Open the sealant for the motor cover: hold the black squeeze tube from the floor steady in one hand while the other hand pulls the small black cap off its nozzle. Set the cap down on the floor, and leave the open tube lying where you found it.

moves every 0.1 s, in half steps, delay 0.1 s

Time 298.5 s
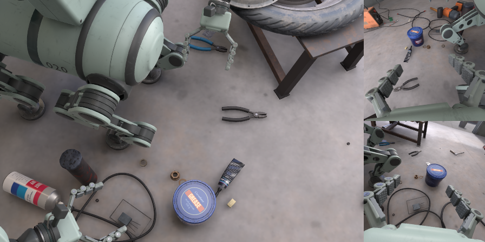C565 R453720290575546548553502415116e368637312 L515715392479554419403499525116e450659469

hold
R500504500 L500498500
R500510500e500510500 Le498510503
R500518500e498520499 Le496520505
R500526500e497528500 Le495528506
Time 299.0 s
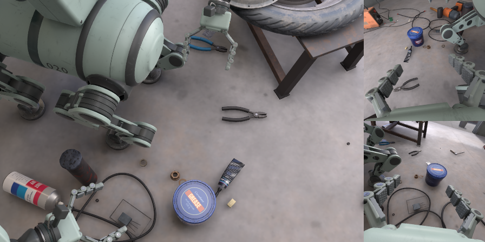C565 R453722290575546548553502415116e368638312 L515715392479554419403499525116e450660469

R500530500e500532500 Le495530506
R500534500e500534500 Le497532508
R500532500e500532500 L500500500e498530506
R500526500e498526499 Le499526504
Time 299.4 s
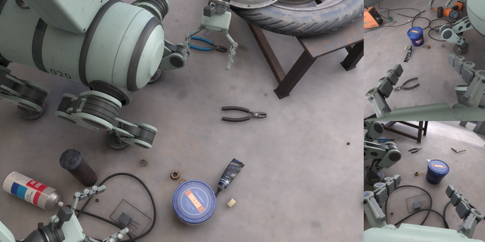C565 R453729290575546548553502415116e368645312 L515715392479554419403499524116e449666471

R500518500e498518499 L500502500
hold
L500500500
hold
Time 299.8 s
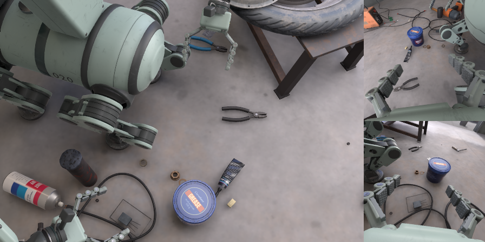C565 R453732290575546548553502415116e367649312 L515715392479554419403499525116e448671472

R500502500
hold
E665500
hold
hold
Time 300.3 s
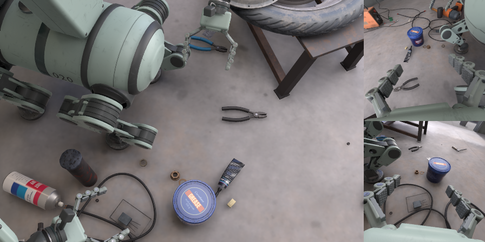C565 R453732290575546548553502415116e368649312 L515715392479554419403499525116e449670472

hold
hold
hold
R520496508495498504460
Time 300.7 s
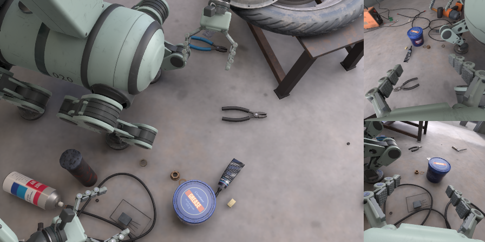C565 R453732290575546548553502415116e368649312 L515715392479554419403499525116e449670472

R543492519488498508460
R563486526481496511460
R573482531478494514500
R585482535476492517500
